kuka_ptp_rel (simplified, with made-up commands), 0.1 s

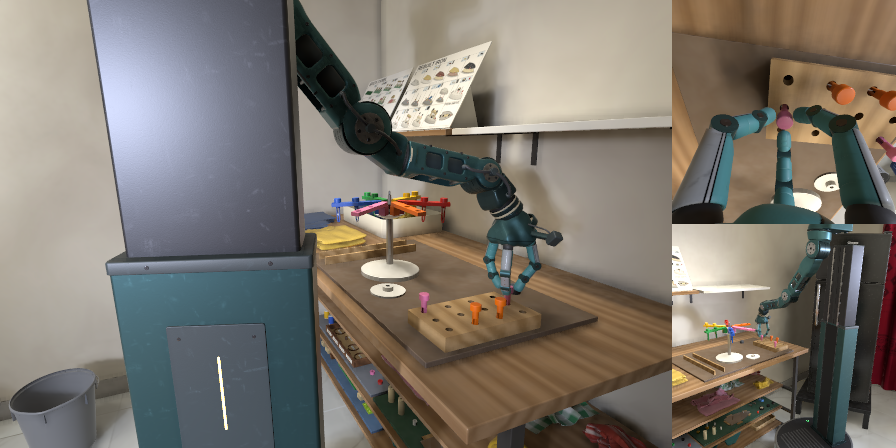R joints 77 31 45 -16 -39 -155, 176 -507 88, -1 1 -100, 4 100 1, 26, tips 0 -20 153, 19 11 152, -19 11 152. Torso joints 839. Base. Camera -591 -144 401, 98 0 -21, -1 -100 -3

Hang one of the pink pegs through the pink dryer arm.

PTP_REL {A1 0.04, A2 0.14, A3 -0.41, A4 -0.05, A5 0.26, A6 0.05}
GRIP(17.9)
SET_thumb({thumb_x 0.0, thumb_y 1.4, thumb_z 0.0})
SET_index({index_x -2.0, index_y -1.2, index_z 0.1})
SET_middle({middle_x 2.1, middle_y -1.2, middle_z 0.1})
